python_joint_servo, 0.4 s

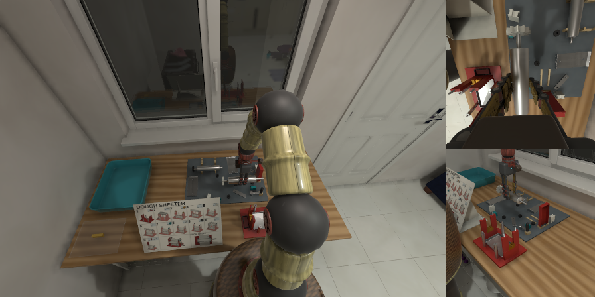R joints 24 18 36 98 2 26 -92, 500 -201 208, 2 1 -100, 92 -39 1, 38. Torso joints 379. Base. Camera 49 152 1089, 60 -31 -74, -46 -89 0
arm.servo_j([0.413, 0.321, 0.636, 1.712, 0.028, 0.456, -1.611])
arm.gripper.move(0.038)
torso.move(0.379)
base.move(0.000, 0.000, 0.000)

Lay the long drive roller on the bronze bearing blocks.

arm.servo_j([0.578, 0.146, 0.702, 1.927, 0.015, 0.361, -1.773])
arm.gripper.move(0.029)
